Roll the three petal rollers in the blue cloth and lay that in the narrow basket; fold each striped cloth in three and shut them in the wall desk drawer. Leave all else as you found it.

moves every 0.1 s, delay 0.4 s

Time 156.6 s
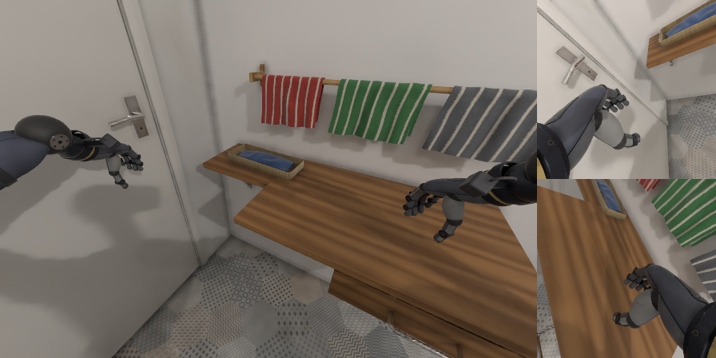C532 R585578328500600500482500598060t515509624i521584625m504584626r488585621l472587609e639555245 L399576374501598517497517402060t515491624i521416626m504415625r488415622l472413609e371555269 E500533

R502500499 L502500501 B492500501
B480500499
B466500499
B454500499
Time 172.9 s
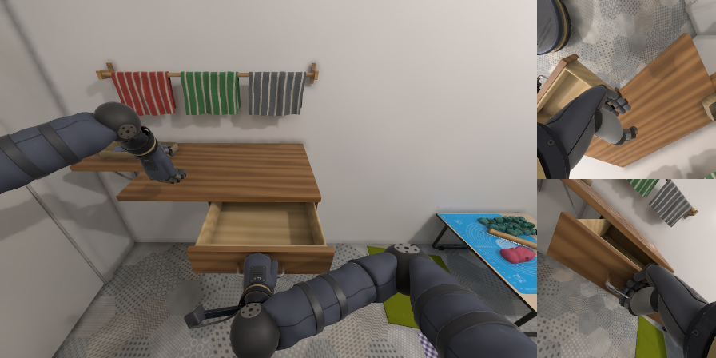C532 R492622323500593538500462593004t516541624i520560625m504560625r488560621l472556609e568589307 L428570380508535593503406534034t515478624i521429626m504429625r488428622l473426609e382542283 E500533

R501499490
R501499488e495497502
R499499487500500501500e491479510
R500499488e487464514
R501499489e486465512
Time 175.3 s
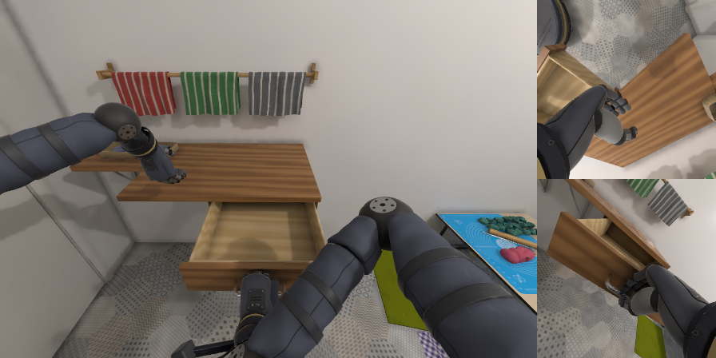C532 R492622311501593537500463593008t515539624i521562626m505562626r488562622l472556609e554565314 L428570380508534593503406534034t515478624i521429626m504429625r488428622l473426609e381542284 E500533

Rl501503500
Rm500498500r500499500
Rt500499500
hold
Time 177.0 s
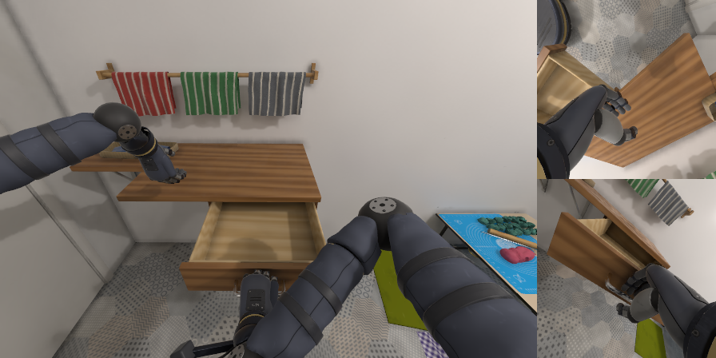C532 R492621311501593537500463593026t515527624i521568626m504567626r488568621l472570609e554565314 L428570380508534594503406534034t515478624i521429626m504429625r488428622l473426609e381542284 E500533

R505472511498493489500e510446491
R506479513497492488500e515461491
R506484513497492488500e516475493
R506487511498493489500e513483494
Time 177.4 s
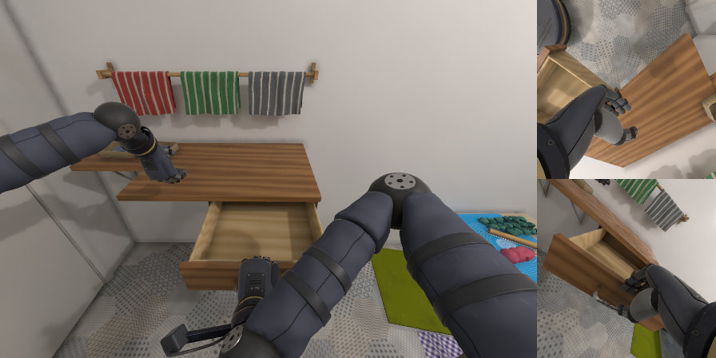C532 R492607311502593536498464593026t515527624i521567626m504567626r488568621l472570609e555549314 L428569380508535593503406534034t515478624i521429626m504429625r488428622l473426609e381542284 E500533

R504490508499494492500
R503492506499496494500
hold
R501499502
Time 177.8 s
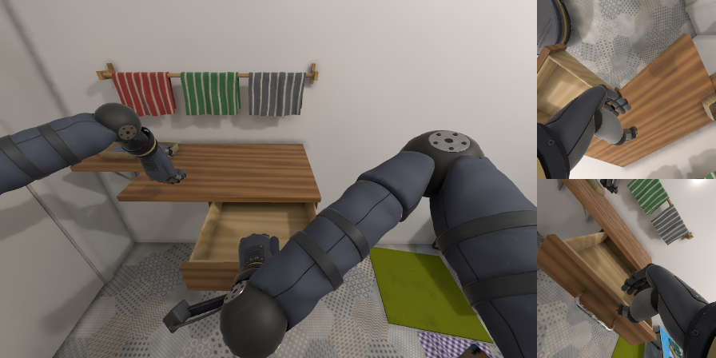C532 R495597317516593533480470593026t515527624i521567626m504567626r488568621l472570609e561531310 L428570380508534594503406534034t515478624i521429626m504429625r488428622l473426609e381543284 E500533

hold
R500500500
R500500500500499499500t500496500i500504500m500504500r500504500l500504500 Lt500501500i500499500m500499500r500499500l500499500
R503497504500497496500t500495500i500505500m500505500r500505500l500505500 L503500500
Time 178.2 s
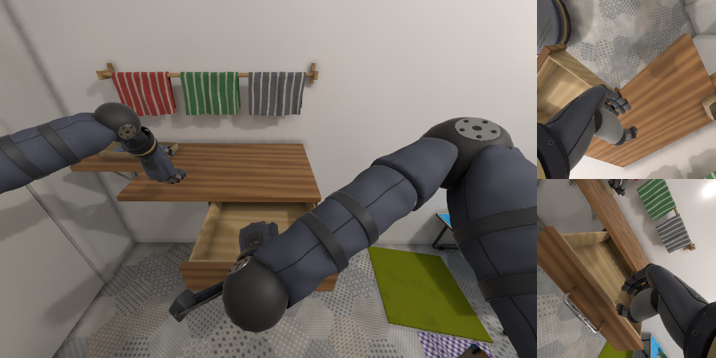C532 R496594319521592533473473592026t515527624i521567626m504567626r488568621l472570609e563528309 L428569380508534594503406534034t515478624i521429626m504429625r488428622l473426609e381542284 E500533

R507494510499495493500 L506499500501500500500
R511492515499492489500 L510499501
R514490518499489486500 L513499501502500500500
R515489520499489485500 L513500501
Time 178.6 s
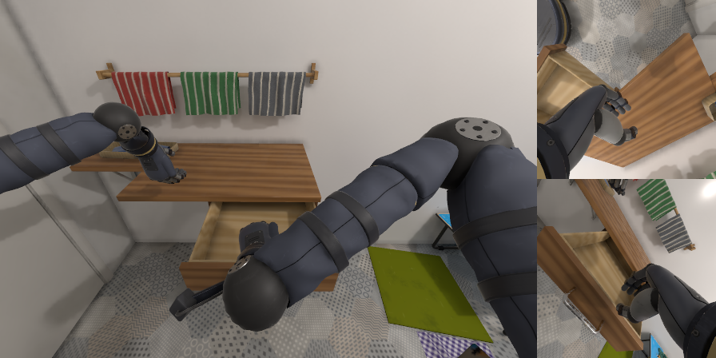C532 R497594319522592533472473592030t515525624i521570626m504569626r488570621l472572609e564528309 L428569380508534594503406534035t515478624i521429626m504428625r488428622l473426609e382542284 E500533

R515489520499489485500e517486490 L513500500501500500500
R514489520499488485500e516485489 L513499500501500500500
R514488520499488485500e515489490 L513499500502500500500
R515489519499489485500e514492491 L513500501
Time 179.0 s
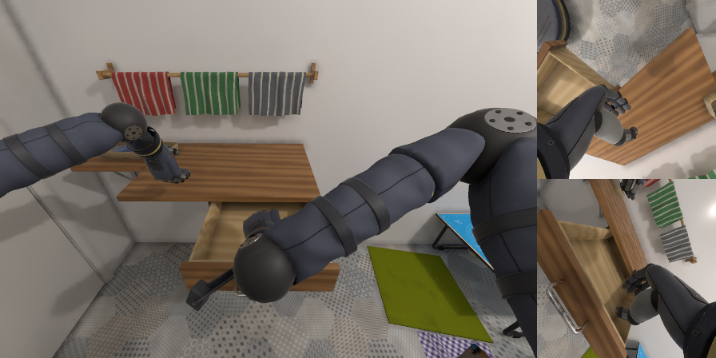C532 R502590326533588535456481588035t515522624i521572626m504572626r488573621l472575609e571523306 L433569381508532594503405532036t515479624i521428626m504428625r488427622l473425609e383542286 E500533

R515490519499489485500e512492492 L513500501501500500500
R513491518499488484500 L512499501501500500500
R512491518499488485500 L512499500502500499500
R511492517499488485500 L513500500
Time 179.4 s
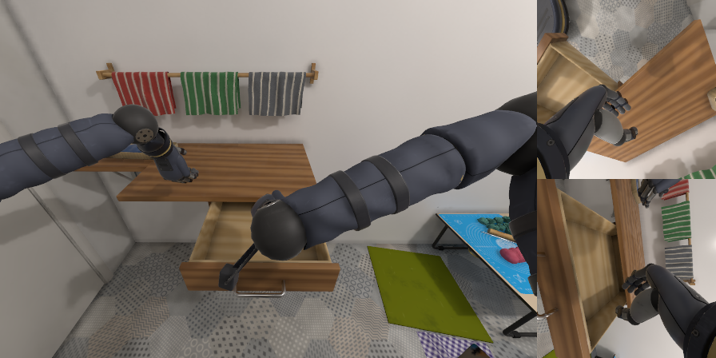C532 R508586334544580540441493580035t515522624i521572626m504572626r488573621l472575609e576519303 L437569381508531595503405531036t515479624i521428626m504428625r488427622l473425609e385542288 E500533

R511493516500489485500 L513500501502501500500
R511494515500488485500 L513499501
R510495515500488485500 L513499500501500500500
R509495515500488485500 L513499500
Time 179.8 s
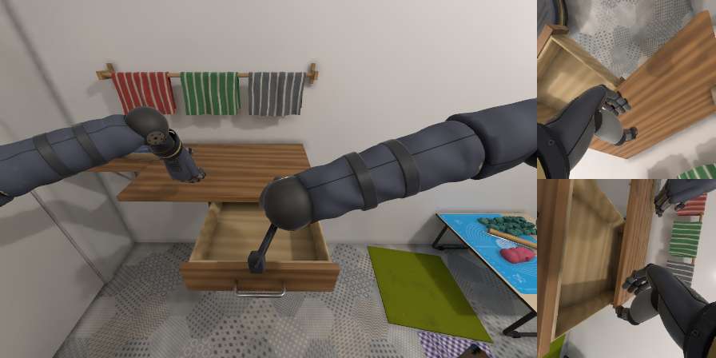C532 R515581343555568548427512567035t515522624i521572626m504572626r488573621l472575609e582515299 L443569382508529595502404528036t515479624i521428626m504428625r488427622l473425609e388541290 E500533

R509495515500488485500 L513500501502500500500
R509495515500488485500e501493495 L513500501
R509495514500488485500 L513500500501500500500
R509495514500488485500 L513499501501500500500
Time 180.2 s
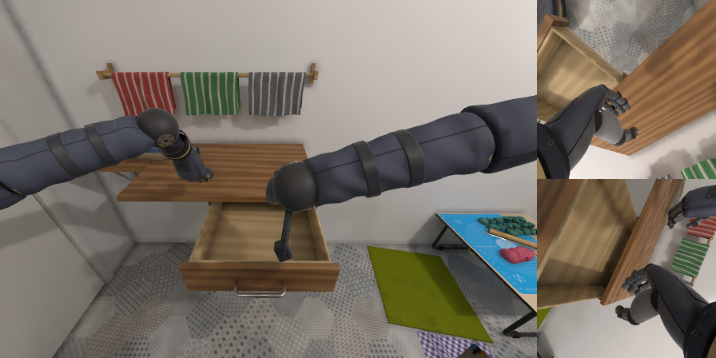C532 R519578350560555558421529554035t515522624i521572626m504572626r488573621l472575609e583514297 L449569382509527596502404527036t515479624i521428626m504428625r488427622l473425609e391541293 E500533

R510495514500488485500 L513500501502500500500
R509495514500488485500 L513500501
R508496513500488485500 L513500500501500499500
R507496513500488486500 L513499500502500499500
